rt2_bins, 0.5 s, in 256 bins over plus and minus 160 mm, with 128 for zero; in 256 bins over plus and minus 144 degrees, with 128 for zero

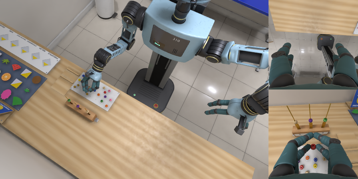R 487 -297 137, 77 -10 -64, -12 -99 1, 0, tips 19 -6 130, 19 7 130, -19 14 131, -19 -15 131. L 405 341 455, 0 0 -100, 0 -100 0, 112, tips 19 66 131, 19 -66 131, -19 -66 131, -19 66 131. Base. Camera 716 68 1078, -36 -12 -93, -47 88 6

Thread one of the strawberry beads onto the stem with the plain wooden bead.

0 178 169 174 128 123 130 255 128 128 128 128 128 128 128 128 128 128 128 128 128 128 128 128 128 128 0 128 128 128 128 128 128 128 128 128 128 128 128 128 128 128
